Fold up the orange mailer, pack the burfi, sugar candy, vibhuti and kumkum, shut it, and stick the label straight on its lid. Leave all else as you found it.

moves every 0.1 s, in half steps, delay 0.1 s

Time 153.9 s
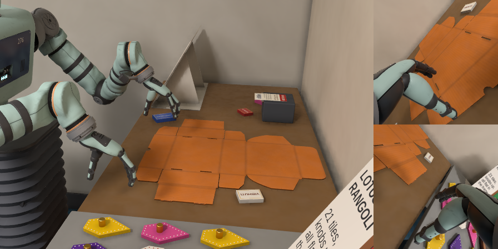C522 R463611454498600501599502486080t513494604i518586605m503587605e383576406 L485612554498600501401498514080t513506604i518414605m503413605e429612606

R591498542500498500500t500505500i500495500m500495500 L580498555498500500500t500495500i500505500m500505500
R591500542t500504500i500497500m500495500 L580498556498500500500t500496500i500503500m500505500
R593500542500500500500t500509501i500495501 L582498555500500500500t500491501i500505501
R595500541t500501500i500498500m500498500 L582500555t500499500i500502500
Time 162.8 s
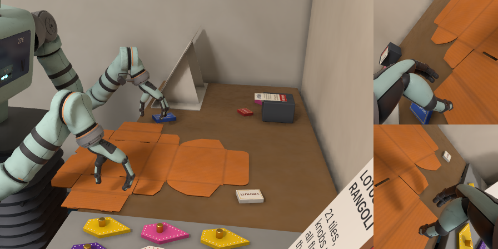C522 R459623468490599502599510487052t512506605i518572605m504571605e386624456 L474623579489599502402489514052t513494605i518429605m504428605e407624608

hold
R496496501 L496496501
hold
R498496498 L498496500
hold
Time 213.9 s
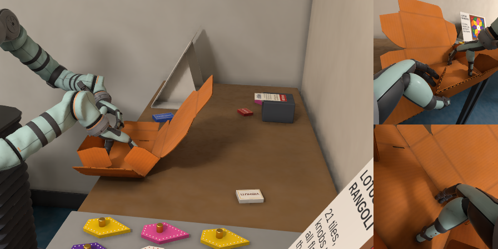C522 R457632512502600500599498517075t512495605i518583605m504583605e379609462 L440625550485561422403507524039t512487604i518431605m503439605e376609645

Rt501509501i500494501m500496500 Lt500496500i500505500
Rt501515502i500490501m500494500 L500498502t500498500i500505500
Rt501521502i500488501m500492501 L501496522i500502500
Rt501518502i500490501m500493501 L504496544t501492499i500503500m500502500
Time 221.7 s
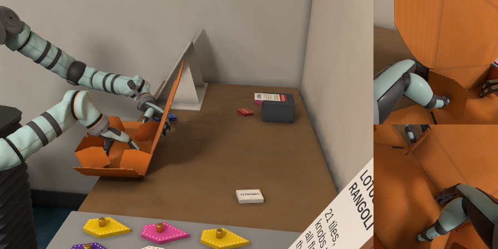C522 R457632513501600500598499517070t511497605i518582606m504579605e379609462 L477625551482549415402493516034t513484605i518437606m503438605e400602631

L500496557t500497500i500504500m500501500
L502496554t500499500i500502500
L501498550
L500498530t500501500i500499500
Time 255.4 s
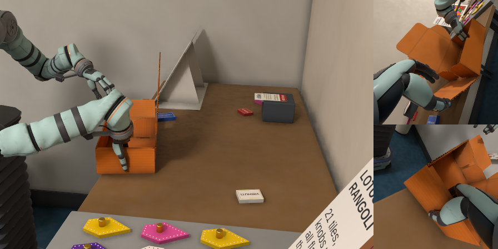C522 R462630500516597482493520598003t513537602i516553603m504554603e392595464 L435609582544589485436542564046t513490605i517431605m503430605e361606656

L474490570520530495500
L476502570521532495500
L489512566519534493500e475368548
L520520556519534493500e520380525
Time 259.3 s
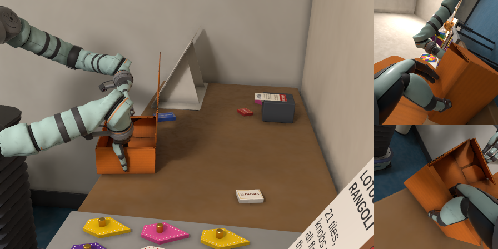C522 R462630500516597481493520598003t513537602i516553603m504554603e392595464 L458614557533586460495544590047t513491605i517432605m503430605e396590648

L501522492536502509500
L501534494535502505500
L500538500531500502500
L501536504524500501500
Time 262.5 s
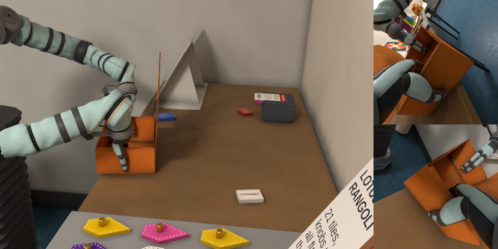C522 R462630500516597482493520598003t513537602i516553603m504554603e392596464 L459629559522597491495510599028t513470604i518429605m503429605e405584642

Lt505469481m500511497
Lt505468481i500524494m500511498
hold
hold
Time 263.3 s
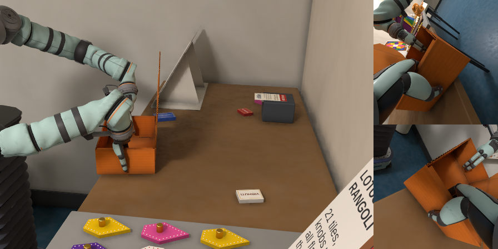C522 R462630500516597481493520598003t513537602i516553603m504553603e392596463 L459629560522597491495510599004t513461601i517445603m504443603e404584643

L500500488508500503500t505470481
L500504488517500506500t505470480i499516494
L498504488519500505500
L498506488519500505500
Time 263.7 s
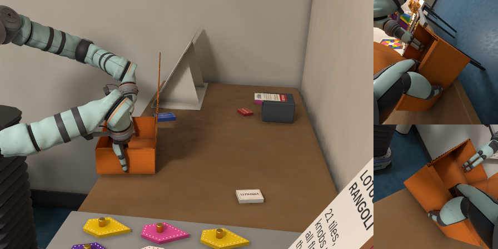C522 R462630500516597481493520598003t513537602i516553603m504553603e392596463 L459630560520598497495504600003t513461602i519445604m504444603e406582641

L498510488521500507500
L498512488521500507500
L500516488521502507500t506469478i499517493
L499518490521502507500
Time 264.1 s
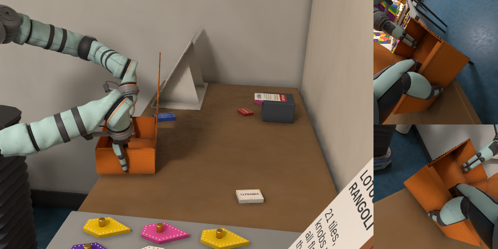C522 R462630500516597481493520598003t513537602i516553603m504553603e392595463 L459630560516598511494490599003t513461603i518446604m504445603e411579637

L499518492515500504500
hold
hold
Li499514495
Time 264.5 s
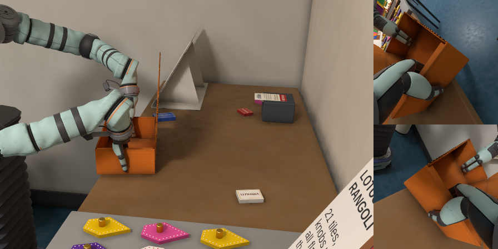C522 R462630500516597481493520598003t513537602i516553603m504553603e392595464 L459630559514597520494480598003t513463603i518447603m504446602e414577633

R499514496500500502500t504526485i501486496m500495499 Lt504472483i499510497m500501500
R499514496508500503500t503519491i501491498m500498500 L497514496492502501500t503478489i499505499m500498501
R499512496519502503500t502512495i501495500m499500501 L497512496482502501500t502486494i499500501m500496502
R497510494523504503500t501509497i500498500m499501501 L500510498478502501500t502489496i500498501m500495502
R497508494524504501500t501507498i500499500m500502501 L499506496476500499500t502492497i500497501m500496501
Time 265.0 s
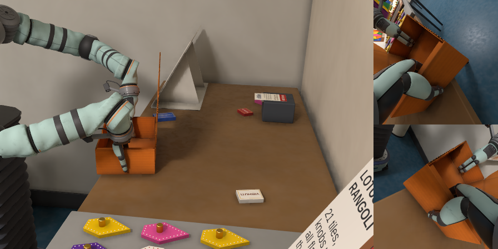C522 R462631500515598488493513599004t513536603i517553604m504554604e391596463 L459631560514598514495487599005t512463603i517446603m504444603e412579635

R497502496524502501500t501504499i499500500e491512505 L497500496476500499500t501494498m500496501
R498500498522502501500t501503499i500501500m500501500 L495498497478502499500t500496499i500498501
R496498501514502502500t501503499m500502500 L495498497486502498500i500497500
R496500501t500503499i500501500 L498500498494500499500t501496498i500497500m500499500
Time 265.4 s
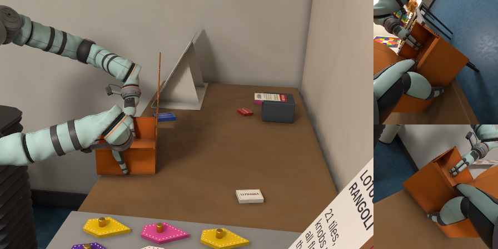C522 R462631499514599505496496600007t513535604i517555604m504556604e389599462 L459631559514599496496504600011t513464604i517443605m504439605e407583639

R498500500502500500500t500503499i500502500 Lt501496498m500499500
Lt501497499m500499500
Rt501502499 Li500499500
Rm500501500
hold
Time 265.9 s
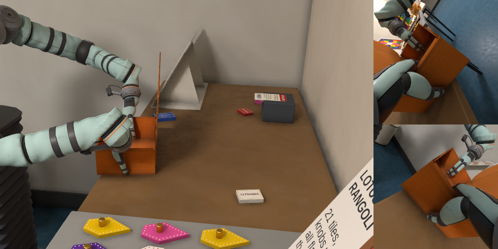C522 R462631499514599507496493600011t513533604i517557604m504558604e389599462 L459631559514599494496507600014t513465604i517439605m504438605e407584640

Lt500497499
hold
hold
hold
hold
hold
hold
Ri500501501
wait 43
R507498493501504496500 L517498492499504496500
R518498485501508494500 L536498485499508494500
R524498484501510494500 L544498482501510494500
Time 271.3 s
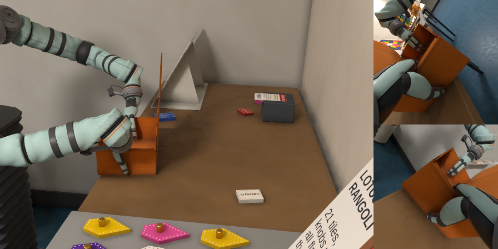C522 R463631498516599507498493600012t513533604i517558605m504558604e388599462 L462631558516599493498507600014t513465604i517439605m504438605e407584639

R526498484501510492500 L544498482501510492500
R524498484499510492500 L544498484499508492500t500497499
R524498484499510492500 L544498484499508490500
R524498486501510490500 L546498483501508490500
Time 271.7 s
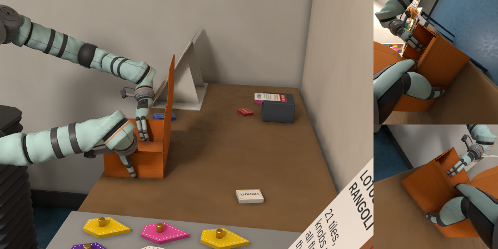C522 R469631495521598506505493600012t514533604i517558605m504558604e390597463 L472631554519598492505507600014t514465604i517439605m504438605e412584630

R524500486501512490500 L546498483501508490500
R524500484499510492500 L544500482499510492500
R522500487499510492500 L542500482499510492500
R513500492 L525500488
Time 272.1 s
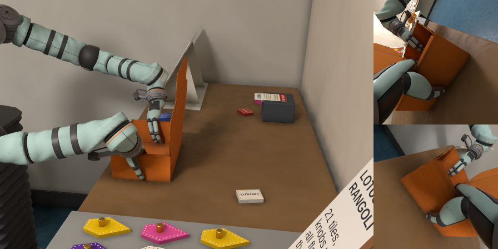C522 R475631492527596503513493599013t514533604i517558605m504558604e391596463 L482631551524596489513508599014t514465604i517439605m504438605e416584619

R504500497 L508500497
hold
hold
hold
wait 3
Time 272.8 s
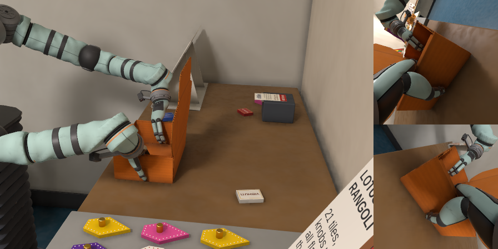C522 R476631491528596502515493599013t514532604i517558605m504558604e391596463 L485631550526596489514507599014t514465604i517439605m504438605e417583615

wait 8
Rt499503499 Lt499498499i500499500
Rt498497501i500502500m500502501 Lt499504500m500499500
Rt498488501i500504500m500504501 Lt499514501i500498501
Rt498483500i500506500m500505500 Lt499519501i500498501
Rm500504500 Lm500499500
Li500499500
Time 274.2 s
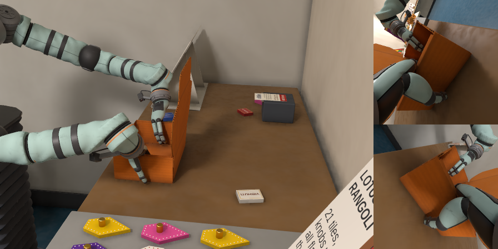C522 R476631491528596503515493599029t512520605i517563605m504562605e391596463 L485631550526596489514507599030t513479605i517437605m504437605e417583615

hold
Lt500502500
hold
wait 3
R498492498 L496494501
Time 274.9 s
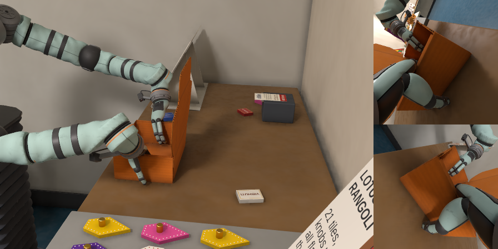C522 R476631491528596503515493599036t512515604i517564605m504564605e391596463 L485631550526596489514508599036t512485605i517436605m504436605e417583615

R496466499 L496470501
R494442501 L494444501
R490438499502502500500 L490438501498498498500
R488444500506502499500 L488442500494496499500e505478520
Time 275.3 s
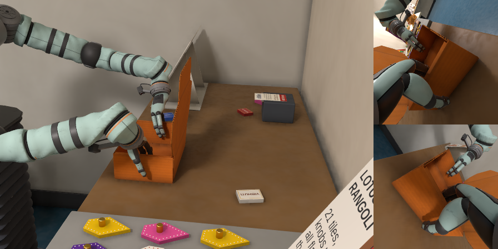C522 R476623491528596503515493599036t512515604i517564605m504564605e391595461 L484623550526596489514507599036t513485605i517436605m504436605e418581617

R490448499508502499500 L488446502494496501500
R491454495506502499500 L491454505494498503500
R489470481506502499500 L497470519494498501500
R490488471506502499500 L498488529494496501500
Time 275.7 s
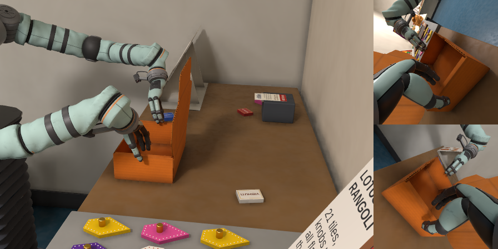C522 R474613490529595506516489598036t512515604i517564605m504564605e391594458 L483613551526595486512512599037t513485605i517436605m504436605e418576623

R493502479 L499502522
R497512492 L499510508498500500500
R498514498 L498516500
R498514500 L496514501
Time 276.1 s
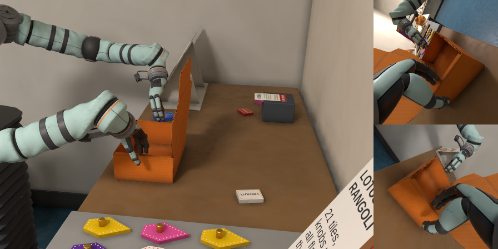C522 R473615487530595508517486598036t512515604i517564605m504564605e389594456 L483614554526595484510514598036t513485605i517436605m504436605e417577626

L496510501
R498504500i501499500 L498502500i501500500
R494480499 L496478501
R490460499 L492458501
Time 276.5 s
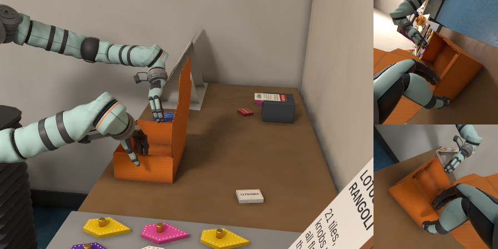C522 R473615487530595509517486597036t512515604i517565605m503564605e389595456 L482615555526595483510515598037t513485605i517435605m504436605e416578626

R490464501 L490464501
hold
hold
hold
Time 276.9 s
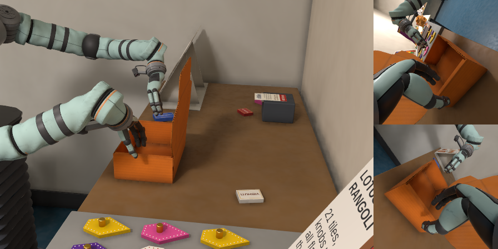C522 R472609487530595508517486598036t512515604i518564605m504564605e389593454 L481609555526595484510514598037t513485605i518435605m504436605e417576628

R500498500
hold
L496496501
hold
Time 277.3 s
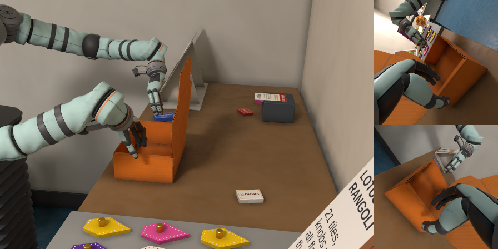C522 R472610487529595508517486598036t512515604i518564605m504564605e389593454 L482610555526595484510514598037t513485605i518435605m504436605e417576628

L496496501
hold
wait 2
Le497526482
Le493550469
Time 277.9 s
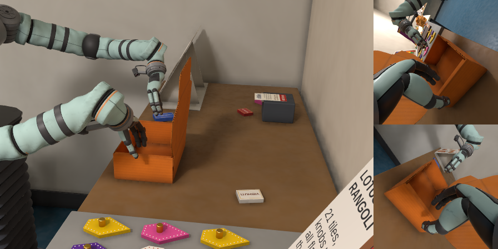C522 R472610487529595508517486598036t512515604i518564605m504564605e389593454 L481609555526595484510514598037t513485605i518435605m504436605e417576628

Le490558459
Le491554451
Le490548445
Le489544439
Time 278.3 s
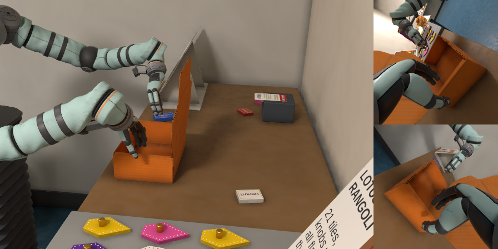C522 R472610487529595508517486598036t512515604i518564605m504564605e389593454 L481609555526595483510514598037t513485605i518436605m504436605e414587621

Le490538433
L498496498e492530428
Le494518444
hold
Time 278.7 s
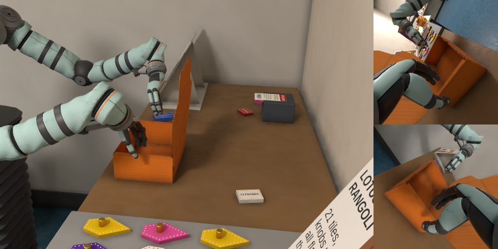C522 R472610487529595508517486598036t512515604i518564605m504564605e389593454 L481609555526595483510515598037t513485605i518436605m504436605e411596607

L496496501
hold
hold
Re504502512
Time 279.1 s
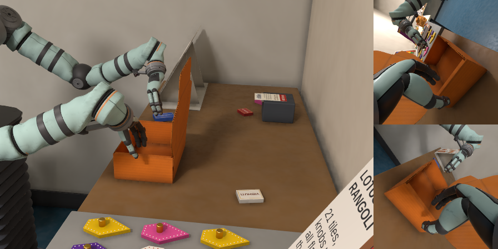C522 R472610487529595508517486598036t512515604i518564605m504564605e389593454 L481609555526595484510514598037t513485605i518436605m504436605e411597605

Re506510527
Re508516541
Re509514549
Re511510551
